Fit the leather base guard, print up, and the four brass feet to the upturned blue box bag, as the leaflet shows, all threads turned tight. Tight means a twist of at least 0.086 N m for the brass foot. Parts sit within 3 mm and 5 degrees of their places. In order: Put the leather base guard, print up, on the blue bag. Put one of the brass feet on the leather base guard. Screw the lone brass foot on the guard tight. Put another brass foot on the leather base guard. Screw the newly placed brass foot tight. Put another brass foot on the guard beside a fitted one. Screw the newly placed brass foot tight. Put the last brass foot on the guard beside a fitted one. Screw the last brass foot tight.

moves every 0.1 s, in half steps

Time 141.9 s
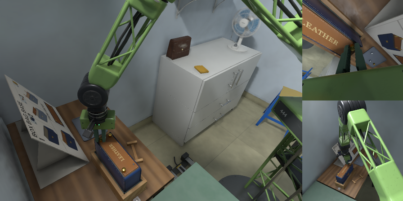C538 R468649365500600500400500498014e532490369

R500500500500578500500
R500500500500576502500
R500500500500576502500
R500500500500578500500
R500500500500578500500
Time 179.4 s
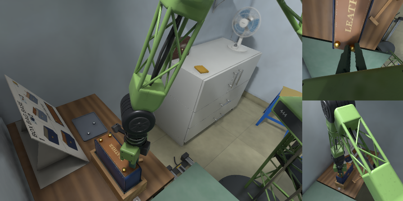C538 R501649342500600500542500591014e542478350

R500498500500580500500
R498498500500580500500
R498498500500580500500
R500498500500582500500
R500500500500582500500
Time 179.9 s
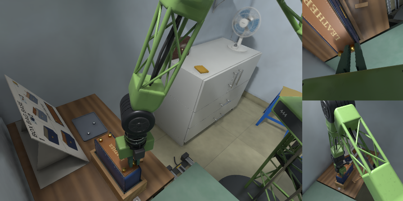C538 R501649342500600500594500534014e542478350

R500498500500580500500
R500498500500580500500
R500498500500580500500
R500498500500580500500
R500498502500582500500
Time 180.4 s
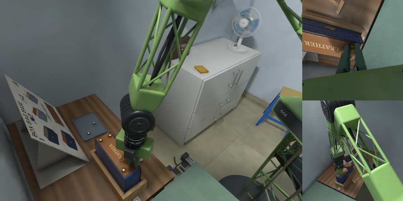C538 R501649342500600500591500459014e542478350

R500498502500582500500
R500498500500580500500
R500498500500580500500
R500498500500580500500
R500498500500580500500
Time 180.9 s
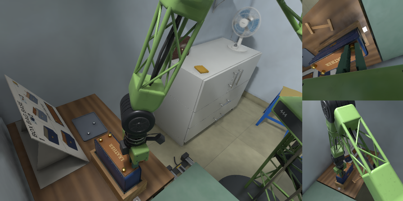C538 R501649342500600500535500407014e542478350

R500498500500582500500
R500498500500582500500
R500498500500580500500
R500498500500580500500
R500498500500580500500
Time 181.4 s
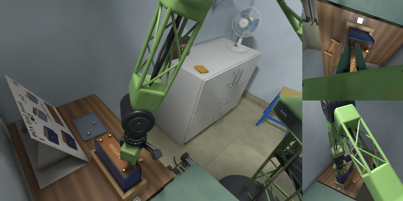C538 R501649342500600500459500409014e542478350

R500498500500580500500
R500498500500582500500
R500498500500582500500
R500498502500580500500
R500498502500580500500
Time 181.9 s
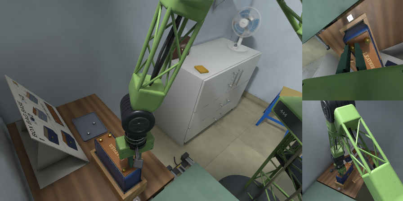C538 R501649342500600500407500464014e542478350

R500498500500580500500
R500498500500580500500
R500498500500582500500
R500498500500582500500
R500498500500580500500
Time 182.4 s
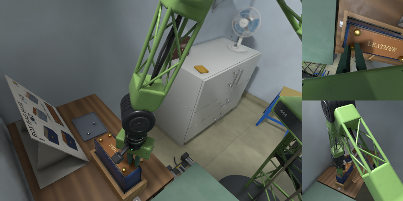C538 R501649342500600500409500540014e542478350

R500498500500580500500
R500498500500580500500
R500498500500580500500
R500498500500562500510
R500498500500530500507
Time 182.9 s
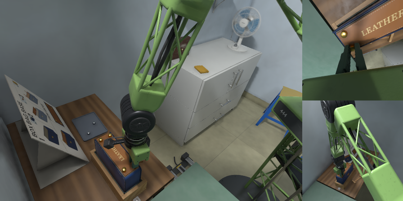C538 R501649342500600500458500591015e542478350

hold
hold
hold
hold
R500500500500466500500
R500500500500430500500
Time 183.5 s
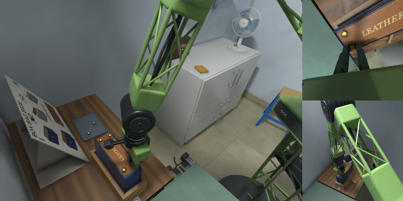C538 R501649342500600500445500583021e542478350

R500500500500420500500
R500500500500422500500
R500500500500422500500
R500500500500422500500
R500500500500422500500
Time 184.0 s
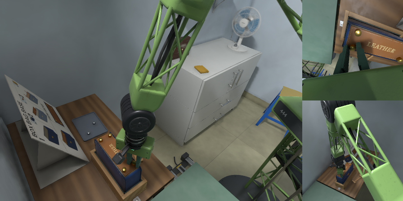C538 R501649342500600500402500522021e542478350

R500500500500422500500
R500500500500424500500
R500500500500424500500
R500500500500422500500
R500500500500420500500
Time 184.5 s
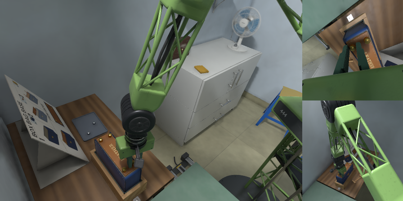C538 R501649342500600500414500449021e542478350

R500500500500420500500
R500500500500420500500
R500500500500418500500
R500500500500418500500
R500500500500420500500
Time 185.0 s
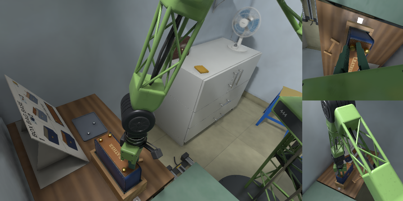C538 R501649342500600499475499403021e542478351

R500500500502420500500
R500500500502420500500
R500500500500420500500
R500500500500420500500
R500500500500420500500
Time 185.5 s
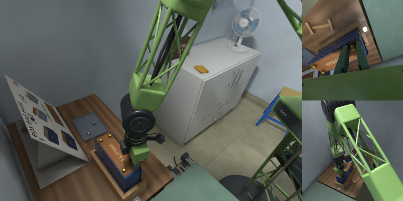C538 R501649342500600500550500413021e542478350

R500500500500418498500
R500500500500418500500
R500500500500420500500
R500500500500420500500
R500500500500420500500
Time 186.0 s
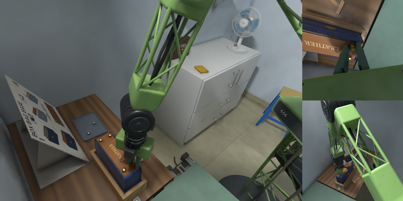C538 R501649342500600500597500474021e542478350

R500500500500420500500
R500500500500420500500
R500500500500420500500
R500500500500420500500
R500500500500420500500
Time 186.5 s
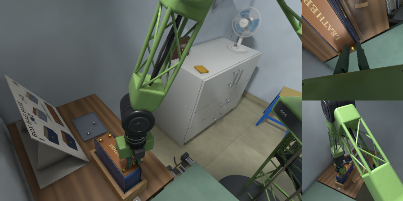C538 R501649342500600500587500549021e542478350

R500500500500418500500
R500500500500418500500
R500500500500420500500
R500500500500420500500
R500500500500420500500
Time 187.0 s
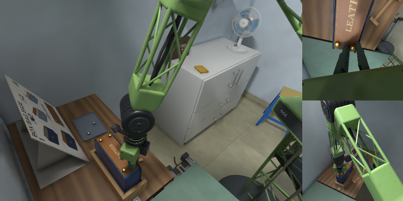C538 R501649342500600500527500596021e542478350

R500500500500430500479
R500500500500458500500
R500500500500484500500
hold
hold
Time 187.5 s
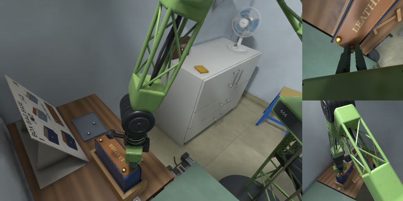C538 R501649342500600500500500600014e542478350

hold
hold
R500500500500534500500
R500500500500570500500
R500500500500580500500
R500500500500580500500
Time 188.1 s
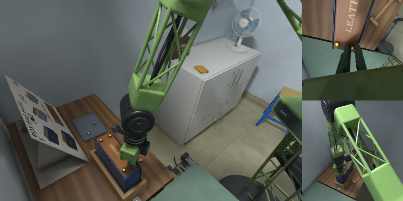C538 R501649342500600500541500591014e542478350

R500500500500582500500
R500500500500582500500
R500500500500580500500
R500500500500580500500
R500500500500580500500
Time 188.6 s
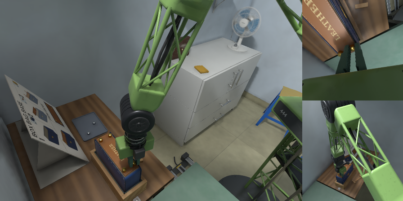C538 R501649342500600500593500536014e542478350

R500500500500580500500
R500500500500582500500
R500500500500582500500
R500498500500580500500
R500498500500580500500
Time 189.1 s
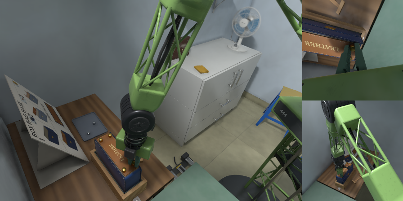C538 R501649342500600500592500460014e542478350

R500498500500580500500
R498498500500580500500
R498498500500582500500
R500500500500582500500
R500500500500580500500
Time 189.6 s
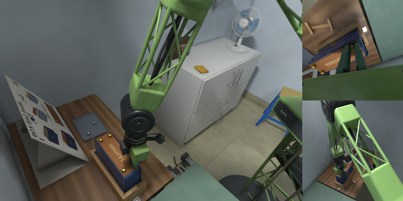C538 R501649342500600500536500407014e542478350

R500498500500580500500
R500498500500580500500
R500498500500578500500
R500498500500578500500
R500498500500578500500
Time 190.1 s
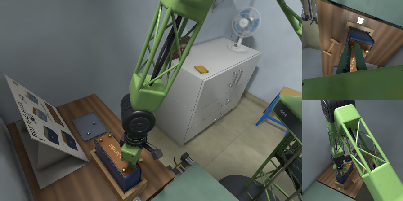C538 R501649342500600500462500408014e542478350

R500498500500578500500
R500498502500578500500
R500498502500578500500
R500498500500578500500
R498498500500576500500
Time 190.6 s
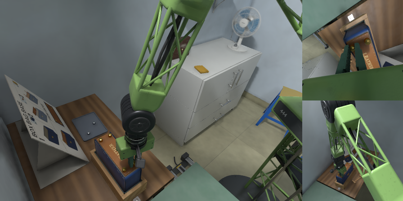C538 R501649342500600500409500459014e542478350

R498498500500576500500
R500498500500578500500
R500500500500578500500
R500498500500578500500
R500498502500578500500
